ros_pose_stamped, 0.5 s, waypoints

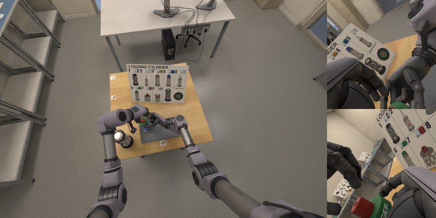R 499 56 1020, -12 99 -6, 98 12 -13, 33, tips 16 13 124, 23 79 126, 5 44 63, -12 41 56, -27 38 52. L 499 57 1089, 0 0 -100, -62 79 -1, 36, tips 15 -21 124, 23 -72 125, 5 -72 126, -11 -40 66, -27 -38 60. Base. Head -11 66. Camera 219 -12 1802, 40 -8 -91, -20 -98 0
right_pose: {position: {x: 0.4989, y: 0.0556, z: 1.0205}, orientation: {x: -0.518, y: -0.514, z: -0.418, w: 0.542}}
right_gripper: {position: 0.0333}
right_thumb: {thumb_x: 0.0159, thumb_y: 0.0134, thumb_z: 0.1243}
right_index: {index_x: 0.0234, index_y: 0.0791, index_z: 0.1256}
right_middle: {middle_x: 0.0050, middle_y: 0.0443, middle_z: 0.0633}
right_ring: {ring_x: -0.0116, ring_y: 0.0414, ring_z: 0.0565}
right_little: {little_x: -0.0273, little_y: 0.0384, little_z: 0.0523}
left_pose: {position: {x: 0.4988, y: 0.0565, z: 1.0890}, orientation: {x: -0.327, y: 0.945, z: -0.003, w: 0.001}}
left_gripper: {position: 0.0357}
left_thumb: {thumb_x: 0.0147, thumb_y: -0.0214, thumb_z: 0.1243}
left_index: {index_x: 0.0228, index_y: -0.0722, index_z: 0.1251}
left_middle: {middle_x: 0.0050, middle_y: -0.0719, middle_z: 0.1255}
left_ring: {ring_x: -0.0113, ring_y: -0.0401, ring_z: 0.0665}
left_little: {little_x: -0.0270, little_y: -0.0375, little_z: 0.0598}
base: {forward: 0.0000, left: 0.0000, turn_left: 0.000}
head: {pan: -0.198, tilt: 1.149}

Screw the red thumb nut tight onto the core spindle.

right_pose: {position: {x: 0.4967, y: 0.0563, z: 1.0165}, orientation: {x: -0.520, y: -0.514, z: -0.416, w: 0.541}}
right_gripper: {position: 0.0181}
right_thumb: {thumb_x: 0.0170, thumb_y: 0.0380, thumb_z: 0.1195}
right_index: {index_x: 0.0214, index_y: 0.0566, index_z: 0.1208}
right_middle: {middle_x: 0.0050, middle_y: 0.0450, middle_z: 0.0629}
right_ring: {ring_x: -0.0117, ring_y: 0.0429, ring_z: 0.0552}
right_little: {little_x: -0.0275, little_y: 0.0398, little_z: 0.0509}
left_pose: {position: {x: 0.4972, y: 0.0610, z: 1.0712}, orientation: {x: -0.327, y: 0.945, z: -0.002, w: 0.001}}
left_gripper: {position: 0.0266}
left_thumb: {thumb_x: 0.0157, thumb_y: -0.0294, thumb_z: 0.1233}
left_index: {index_x: 0.0227, index_y: -0.0691, index_z: 0.1250}
left_middle: {middle_x: 0.0050, middle_y: -0.0678, middle_z: 0.1245}
left_ring: {ring_x: -0.0113, ring_y: -0.0401, ring_z: 0.0645}
left_little: {little_x: -0.0270, little_y: -0.0375, little_z: 0.0578}
base: {forward: 0.0000, left: 0.0003, turn_left: 0.000}
